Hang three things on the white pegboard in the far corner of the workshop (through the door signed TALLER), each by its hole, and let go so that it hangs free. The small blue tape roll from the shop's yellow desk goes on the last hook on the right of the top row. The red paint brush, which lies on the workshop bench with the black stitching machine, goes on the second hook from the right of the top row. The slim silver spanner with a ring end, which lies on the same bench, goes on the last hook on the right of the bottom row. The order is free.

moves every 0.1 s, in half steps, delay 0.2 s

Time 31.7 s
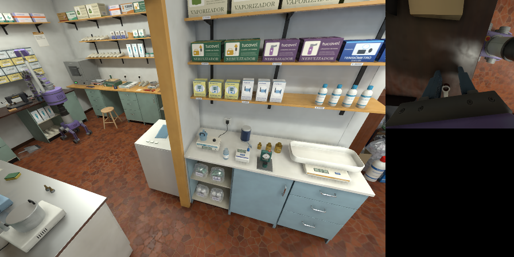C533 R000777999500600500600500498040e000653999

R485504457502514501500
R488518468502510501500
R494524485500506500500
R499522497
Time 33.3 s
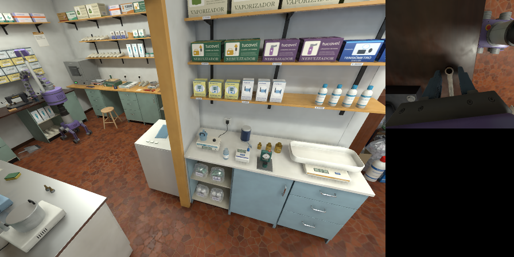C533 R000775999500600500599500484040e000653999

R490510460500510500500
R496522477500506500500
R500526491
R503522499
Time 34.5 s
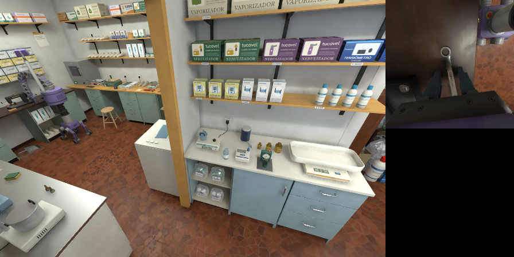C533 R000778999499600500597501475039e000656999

hold
hold
hold
R504506500
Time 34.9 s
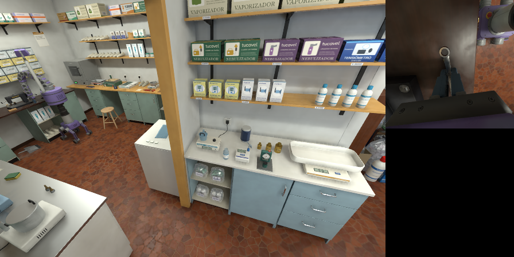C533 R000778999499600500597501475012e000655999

R506492501
R506474501
R504444500
R502420501
R502412501
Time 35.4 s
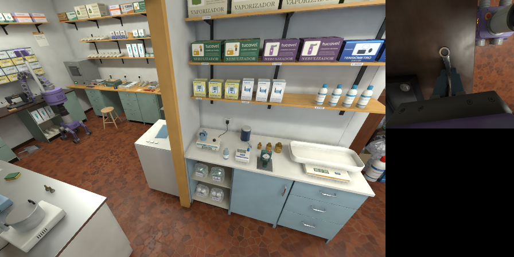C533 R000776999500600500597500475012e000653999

R502418501
R502448501
hold
hold
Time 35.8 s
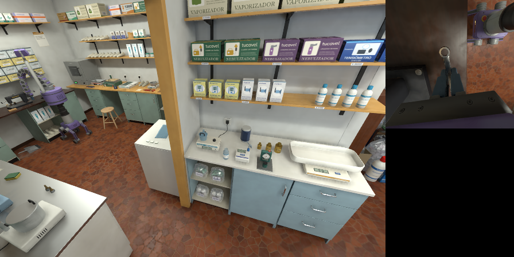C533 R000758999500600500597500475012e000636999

hold
R502472492505492503500
R503448481510484503500
R501430473514478503500
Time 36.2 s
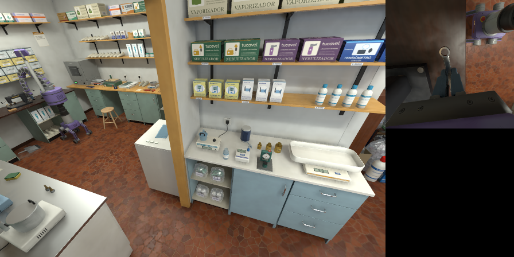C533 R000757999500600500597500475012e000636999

R493420471518474505500
R483412473519470508500
R482412479519470506500
R475412479519472508500
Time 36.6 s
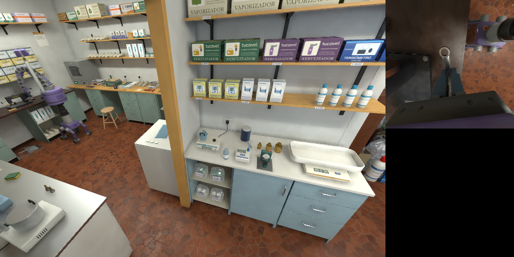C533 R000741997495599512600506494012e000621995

R474410481519472508500
R474410481519472508500
R473408483520472509500
R471406482519472511500
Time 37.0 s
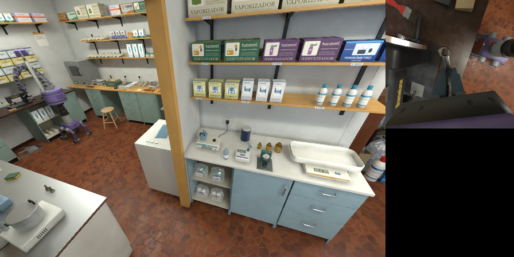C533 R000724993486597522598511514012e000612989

R472406480519472511500
R472404480519472511500
R475402479520472509500
R475402479520472509500
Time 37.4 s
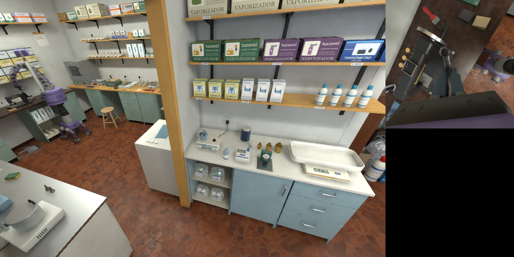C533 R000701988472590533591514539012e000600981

R476402478521472512500
R477400476521472512500
R480400478520474509500
R480398478520474509500
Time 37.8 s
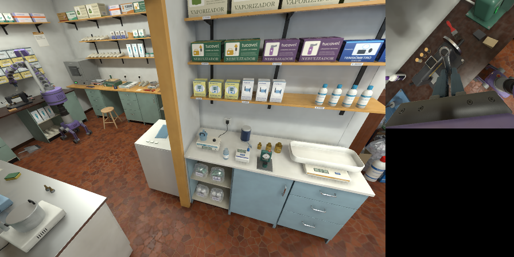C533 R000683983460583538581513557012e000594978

R479394472519474511500
R483396473521474512500
R487400474522474510500
R489414478519478508500
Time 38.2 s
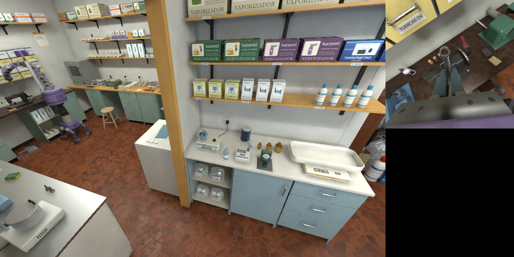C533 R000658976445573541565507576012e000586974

R491434484512484507500
R498466492507492504500
hold
hold
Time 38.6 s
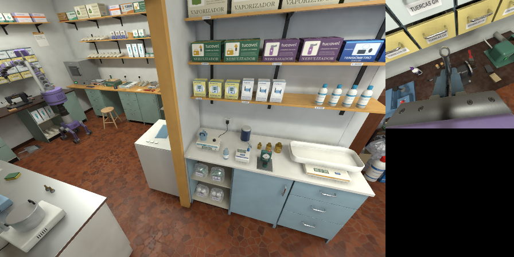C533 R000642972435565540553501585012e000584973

hold
R504496502
hold
R504496502
R505496503
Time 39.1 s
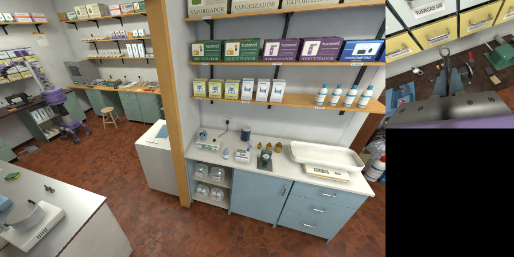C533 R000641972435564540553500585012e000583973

hold
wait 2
B500501500
B500504500
B501509500
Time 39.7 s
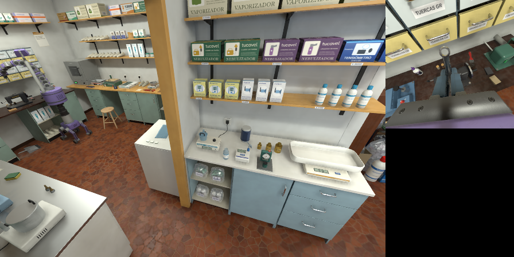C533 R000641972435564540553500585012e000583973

B501513500
B502518500
B502522501
B502527501
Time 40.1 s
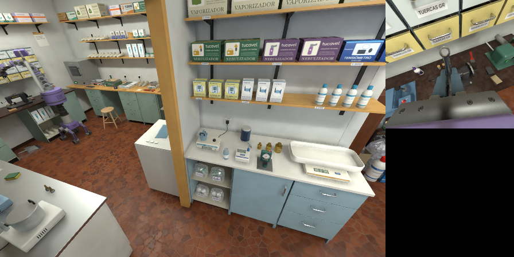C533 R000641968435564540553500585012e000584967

B502531501
B503535500
B503538500
B503542501
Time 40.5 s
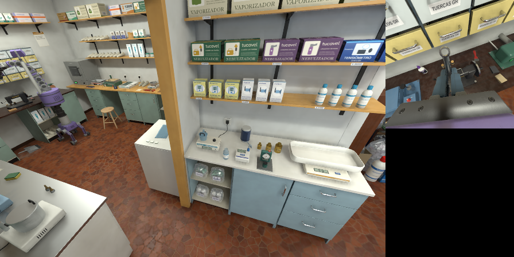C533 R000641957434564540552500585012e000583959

B504546501
B504549501
B504552501
B505555501
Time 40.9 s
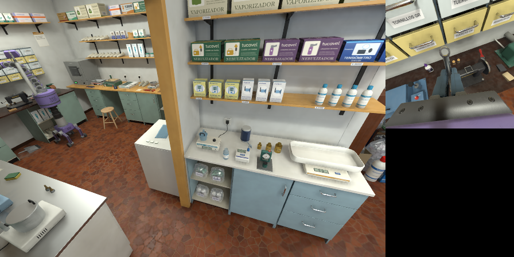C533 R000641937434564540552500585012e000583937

R504496497 B505559501
B505562501
B505564501
B505566501
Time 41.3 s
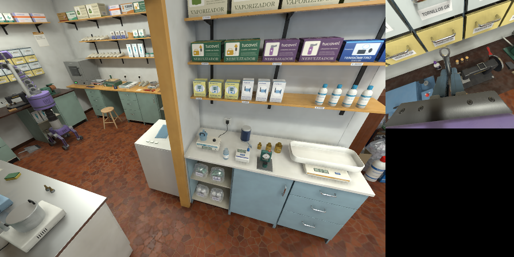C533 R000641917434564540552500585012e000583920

B505568502
B506569502
B506571501
B506572501
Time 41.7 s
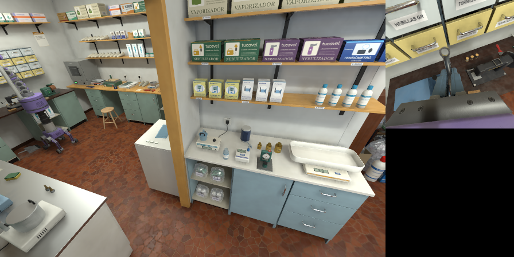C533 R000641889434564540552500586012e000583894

B506573501
B506574502
B506574502
B506575501
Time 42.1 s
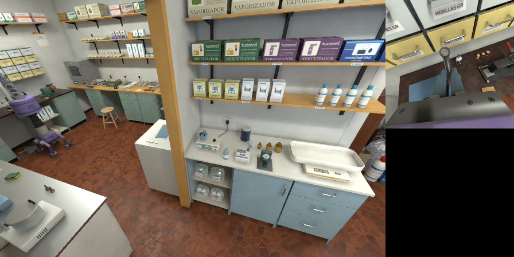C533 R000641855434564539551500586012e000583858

B506574501
B506574501
B506573501
B505572502
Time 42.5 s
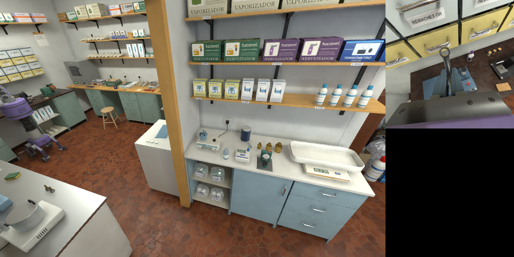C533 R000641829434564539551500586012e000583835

B505570502
B506569501
B506567501
B505565501
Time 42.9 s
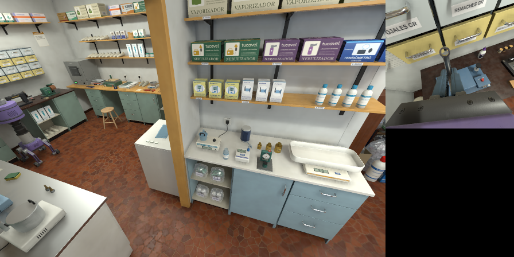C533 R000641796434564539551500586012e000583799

B505563501
B505561501
B505559501
B504555501
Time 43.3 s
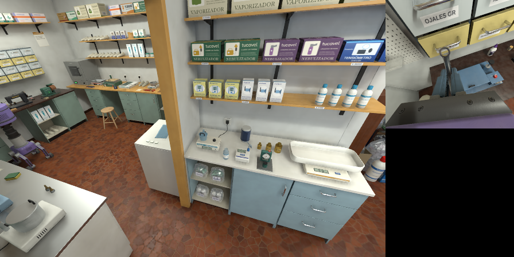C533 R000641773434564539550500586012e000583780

B504552501
B504548501
B504545501
B503541501
